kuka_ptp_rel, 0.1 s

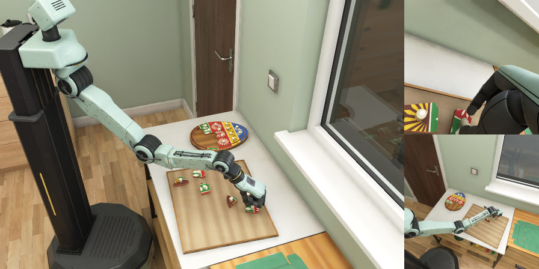R joints 18 45 59 8 -68 -12, 828 -193 801, 0 0 -100, 99 -10 0, 10, tips 19 35 149, 21 76 150, 8 53 89, -13 49 80. Torso joints 530. Base. Camera 762 -1345 2025, -10 79 -60, 99 11 -2

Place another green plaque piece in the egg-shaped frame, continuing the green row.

PTP_REL {A1 0.00, A2 -0.07, A3 -0.31, A4 0.02, A5 0.37, A6 -0.06}
GRIP(10.0)
